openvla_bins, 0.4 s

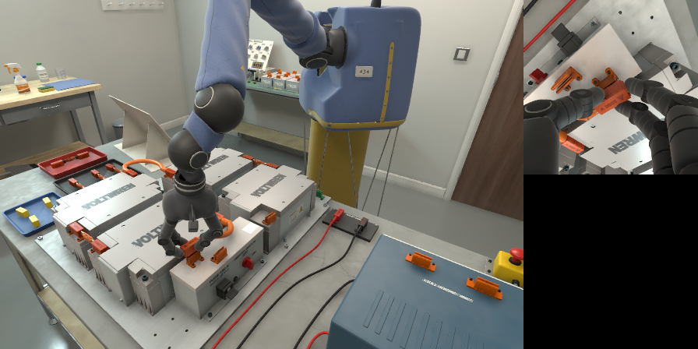R -166 165 703, -13 79 59, -97 1 -23, 18, tips 0 -19 174, 15 26 178, -15 16 179. Base. Camera 538, 0 -87 -50

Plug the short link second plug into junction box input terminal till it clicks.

129 130 130 127 127 126 5 128 128 128 128 128 128 128 128 128 128 128 128
